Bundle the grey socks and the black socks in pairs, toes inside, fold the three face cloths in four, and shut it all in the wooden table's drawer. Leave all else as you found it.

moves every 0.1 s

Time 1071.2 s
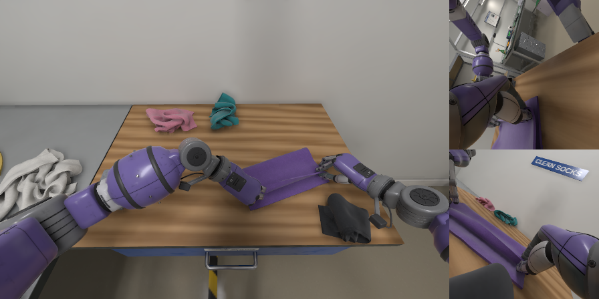C549 R581621329474585546458447573000t516537626i517553626m504549625r488547622e622568223 L525621309542585532428510569000t519459625i516446626m504455624r487453622e427584275 E500550

hold
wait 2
R500500499 L501500499
R501500498 L501501498
R501501498 L501501498
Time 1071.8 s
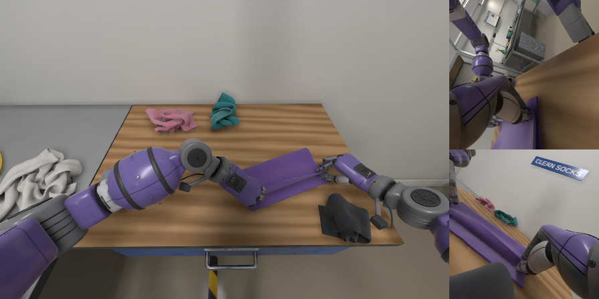C549 R581621328474585546458447574000t516537626i517553626m504549625r488547622e622568223 L525621309542585532428510569000t519459625i516446626m504455624r487453622e427584275 E500550

R501501498 L501501498
hold
L500500499
L500500499
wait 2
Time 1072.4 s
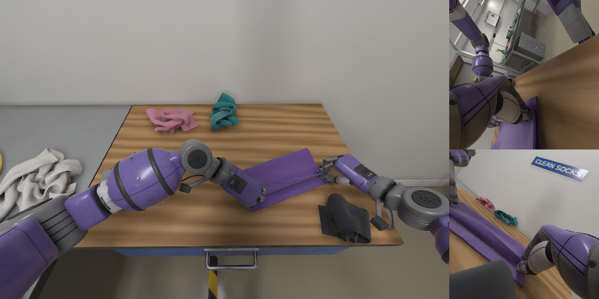C549 R581621328474585546458447574000t516537626i517553626m504549625r488547622e622568222 L525621308542585532428510569000t519459625i516446626m504455624r487453622e427584274 E500550

R501499499t501524491i503484494m500497498r500502500 L501500499t499479491i503516494m501501498r500498500
R501499498t500509495i503496498m500507499r499511501 L501499499t498494497i504504498m500490501r500492500
R501499497t498492498i502512500m500519501r499523502 L502499498t496512499i503488499m500478502r499483500
R501499498t497486499i499514499m500515500r500517500 L502499498t495519500i502484499m500476502r500481500
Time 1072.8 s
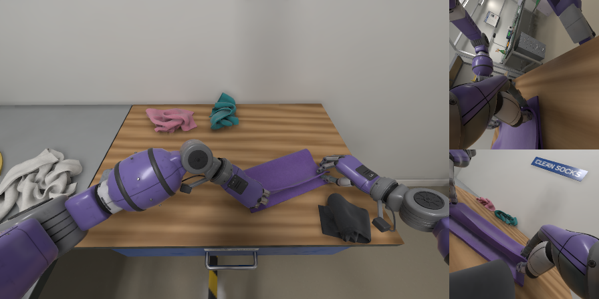C549 R582621327474585546458447574010t516534624i521558626m504562625r487563623e622568222 L526621307542585532428510569009t517464624i520440626m504439625r487441622e427585274 E500550

R501498498t498483499i500519499m500515500r501508499 L502499499t496520500i502483499r501488500
R501498498t499491500i500511499m500507500r501506499 L501498499t499510500i501492500r501491500
R501499498t500495500i500504500 L501498499
R501499498 L501499499i500501500
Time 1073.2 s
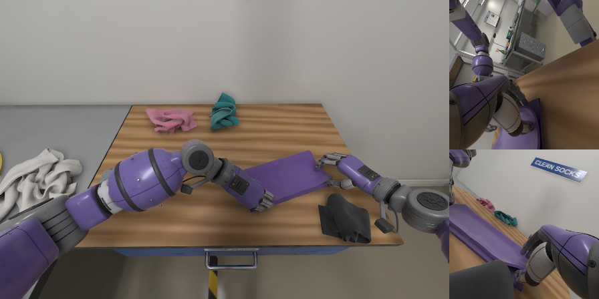C549 R582620326474585546458447574034t515522624i521572625m504571625r488571622e623567221 L527620307542585532428510569035t515478624i521428626m504429626r488429622e427585275 E500550

R501499498 L502499499
R501499498 L502499498
R501499498 L502498498
R501499498
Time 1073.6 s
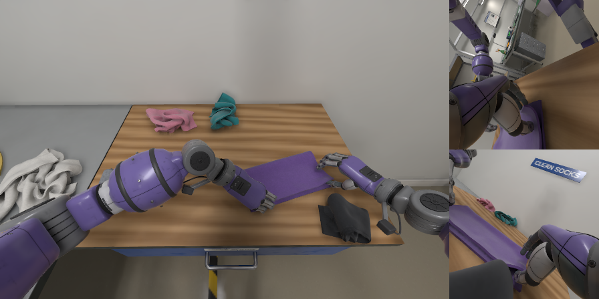C549 R583620326474585546458447574035t515521624i521571625m504571625r488572622e623566220 L527620306542585532428510569035t515478624i521428625m504429626r488428622e428585275 E500550

R501499499t500501500 L501499499
L501499500
R500499500 L500498500
R501498500 L499498500
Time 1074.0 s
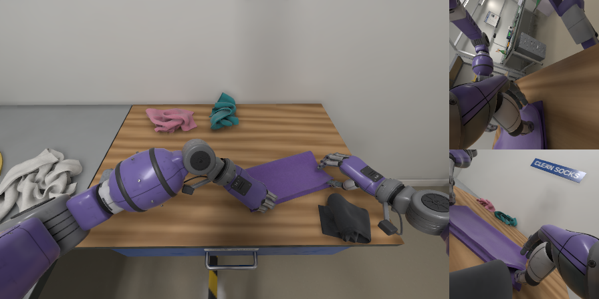C549 R583619325474585546458447574034t515522624i521571625m504571625r488572622e623566219 L527619306542585532428510569035t515478624i521428625m504429626r488428622e428585275 E500550

R503495499499500500500 L498496497
R505492498 L496493493
R508488497498500499500 L493490489
R511485496497500498500 L491488487
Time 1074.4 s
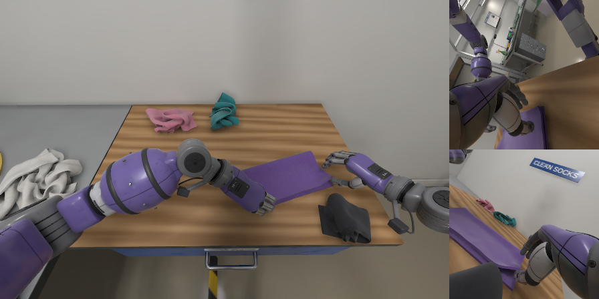C549 R586615324475586544457449575034t515522624i521571625m504571625r488572622e625562219 L525616303542585532428510569035t515478624i521428625m504429626r488428622e425584274 E500550

R512483496496500498500 L491487489500499501500
R509485497496500498500 L491487492499498501500
R507488499497498497500 L493489496496494501500
R506490501497497497500 L494491499494489502500
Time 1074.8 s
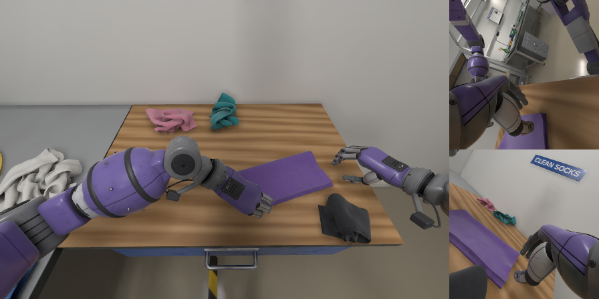C549 R590609323477589539454455576034t515522624i521571625m504571625r488572622e629550220 L521611300538587531423511563035t515478624i521428625m504429626r488428622e421582273 E500550

R505491501496497498500 L494492501493487503500
R504491500496497498500 L495492501493487503500
R504491501497497498500 L495492502493487502500
R504492501497496498500 L495492502494487502500
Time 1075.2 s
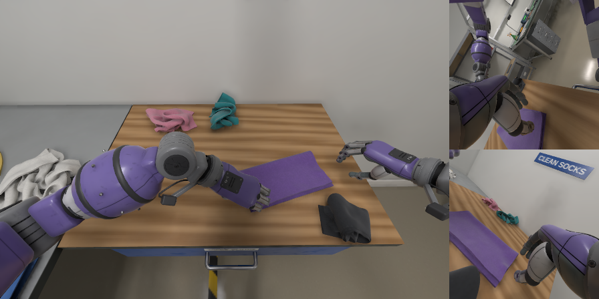C549 R592605323478592533449460576034t515522624i521571625m504571625r488572622e631544223 L519607300528591529412513545035t515478624i521428625m504429626r488428622e419581272 E500550

R504492501497496497500 L494493502493486503500
R504493502497497497500 L495494502493487503500
R503493502497497497500 L495494503493487503500
R503494502496497498500 L496493504494487503500
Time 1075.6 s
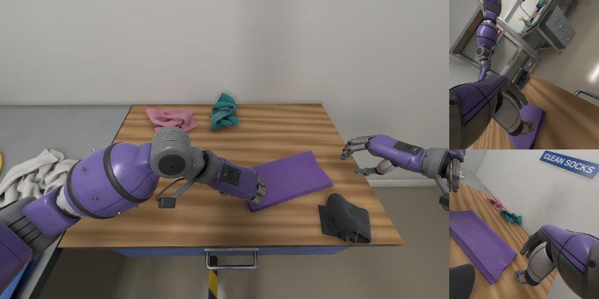C549 R593602324481594528444466575034t515522624i521571625m504571625r488572622e631540225 L516604301519595524404513525035t515478624i521428625m504429626r488428622e419581272 E500550

R503494503496497498500 L496494504494487503500
R503494504497497498500 L497495504493487502500
R503495504497497497500 L497495505493486502500
R502495504497496497500 L497495506493486503500
